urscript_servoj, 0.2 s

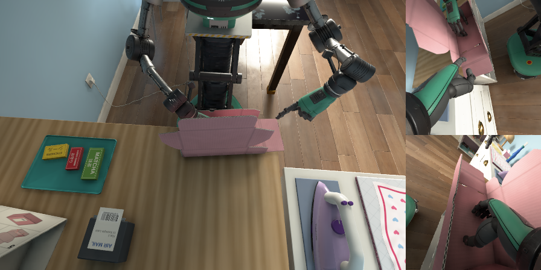R joints 34 21 -41 90 58 -70 -41, 463 -8 817, 1 1 -100, 21 98 1, 64, tips 15 7 124, 21 87 125, 4 85 125, -13 86 121, -28 88 109. L joints 12 43 6 108 66 -103 -52, 397 340 914, -11 23 -97, -36 90 25, 0, tips 32 -83 88, 27 -143 97, 5 -40 64, -10 -38 59, -21 -38 54. Torso joints 293. Base. Camera 861 28 1551, -47 -6 -88, -10 99 -2
servoj([0.5906, 0.3614, -0.7217, 1.5685, 1.0155, -1.2271, -0.7224]) # right
rq_move(85) # right
set_thumb([0.015, 0.007, 0.124]) # right
set_index([0.021, 0.087, 0.125]) # right
set_middle([0.004, 0.085, 0.125]) # right
set_ring([-0.013, 0.086, 0.121]) # right
set_little([-0.028, 0.088, 0.109]) # right
servoj([0.2117, 0.7446, 0.1095, 1.8922, 1.1580, -1.7985, -0.9099]) # left
rq_move(255) # left
set_thumb([0.032, -0.083, 0.088]) # left
set_index([0.027, -0.143, 0.097]) # left
set_middle([0.005, -0.040, 0.064]) # left
set_ring([-0.010, -0.038, 0.059]) # left
set_little([-0.021, -0.038, 0.054]) # left
set_torso([0.293])
set_base([0.000, 0.000, 0.0000])

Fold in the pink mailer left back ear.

servoj([0.5787, 0.3648, -0.7204, 1.5757, 0.9885, -1.2163, -0.6823]) # right
rq_move(81) # right
set_thumb([0.014, 0.007, 0.125]) # right
set_middle([0.003, 0.088, 0.126]) # right
set_little([-0.028, 0.089, 0.109]) # right
servoj([0.2159, 0.7445, 0.1065, 1.8893, 1.1575, -1.7990, -0.9097]) # left
set_index([0.026, -0.144, 0.097]) # left
set_middle([0.006, -0.040, 0.064]) # left
set_ring([-0.010, -0.037, 0.059]) # left
set_little([-0.020, -0.038, 0.054]) # left
set_base([0.000, 0.000, 0.0001])
